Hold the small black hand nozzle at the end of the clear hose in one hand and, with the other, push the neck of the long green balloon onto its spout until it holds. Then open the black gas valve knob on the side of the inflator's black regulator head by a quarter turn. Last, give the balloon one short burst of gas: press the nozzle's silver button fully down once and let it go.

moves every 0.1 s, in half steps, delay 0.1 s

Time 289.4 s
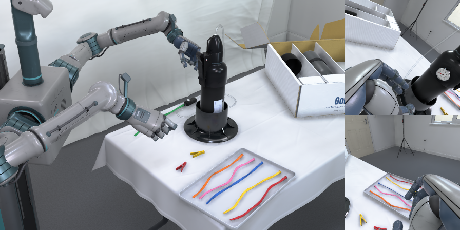C532 R494705558530578555588500452023t517519606i517578606m506537587r491532579l482532570e396686484 L519709674499547412404476488028t515474623i524431623m506431623r491469578l482468570e416712726

L496472491475474516500
L497472489475474516500
L497476487475476514500
L500476485475476514500
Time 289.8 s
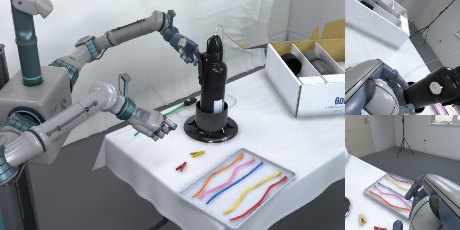C532 R494705558530578555588500452023t517519606i517578606m506537587r491532579l482532570e396686484 L519702671514529405412461475028t515474623i524431623m506431623r491469578l482468570e413717726

L503474482477476516500
L505466474477476515500
L508462469477476515500
L513462466477476515500
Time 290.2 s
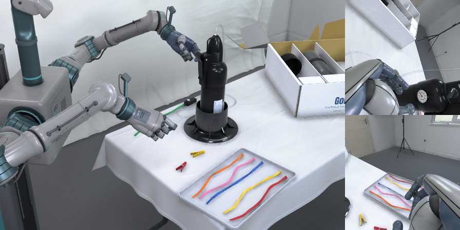C532 R494705558530578555588500452023t517519606i517578606m506537587r491532579l482532570e396686484 L520695667527516405421448468028t515474623i524431623m506431623r491469578l482468570e413716726

L516466463477476515500
L517466461477476515500
L514468464478478513500
L512472472483482510500
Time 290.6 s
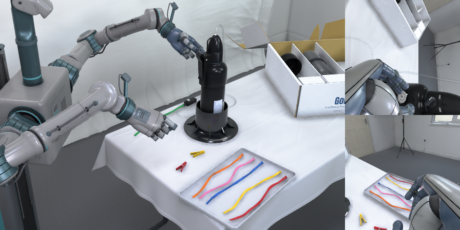C532 R494705558530578555588500452023t517519606i517578606m506537587r491532579l482532570e396686484 L524687659543504410433435465028t515474623i524431623m506431623r491469578l482468570e416710726

L507482483488488507500
L504492493
hold
hold
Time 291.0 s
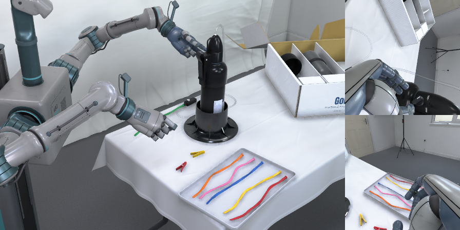C532 R494705558530578555588500452023t517519606i517578606m506537587r491532579l482532570e396686484 L526683656549500413438429466028t515474623i524431623m506431623r491469578l482468570e418705725

hold
L510500488491508495500t500496499i500501500m500502500r500500499
L517500476482514491500t501491498i500504500m500504499r500501496l501500498
L522502473482516489500t500496499i500501500m500501500r500500499l501500500
L520502474484514489500t500502500i500501500
